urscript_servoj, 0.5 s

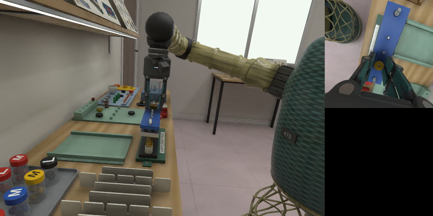R joints 105 47 91 122 -75 -95 -11, 591 -128 137, 1 0 -100, 100 -7 1, 29. Torso joints 445. Base. Camera 616 493 315, -8 -95 -30, -100 6 7
servoj([1.8404, 0.8289, 1.5960, 2.1319, -1.3070, -1.6631, -0.1844])
rq_move(188)
set_torso([0.445])
set_base([0.000, 0.000, 0.0000])

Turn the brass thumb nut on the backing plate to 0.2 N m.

servoj([1.8363, 0.8455, 1.6000, 2.1395, -1.3030, -1.6699, -0.1905])
rq_move(192)
set_base([0.000, 0.000, -0.0004])
